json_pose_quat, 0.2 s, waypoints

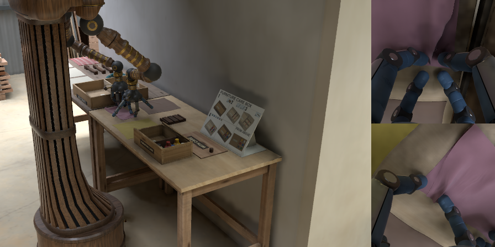R 471 84 872, 0 0 -100, 0 100 0, 32, tips 0 -26 179, 146 0 158, 0 26 179, -146 0 158. L 475 283 873, 3 -5 -100, -71 70 -6, 28, tips 0 24 179, 24 0 179, 0 -24 179, -24 0 179. Base. Camera -839 -2602 2045, 50 77 -39, 84 -54 1
{"right": {"position": [0.471, 0.084, 0.872], "rotation": [0.000, -0.001, 1.000, 0.001], "gripper": 0.032, "thumb": [0.000, -0.026, 0.179], "index": [0.146, 0.000, 0.158], "middle": [0.000, 0.026, 0.179], "ring": [-0.146, 0.000, 0.158]}, "left": {"position": [0.475, 0.283, 0.873], "rotation": [0.006, -0.386, 0.922, -0.031], "gripper": 0.028, "thumb": [0.000, 0.024, 0.179], "index": [0.024, 0.000, 0.179], "middle": [0.000, -0.024, 0.179], "ring": [-0.024, 0.000, 0.179]}, "base": [0.000, 0.000, 0.000]}

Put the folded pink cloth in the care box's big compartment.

{"right": {"position": [0.469, 0.085, 0.883], "thumb": [0.000, -0.026, 0.180]}, "left": {"position": [0.474, 0.282, 0.884], "index": [0.023, 0.000, 0.179]}}
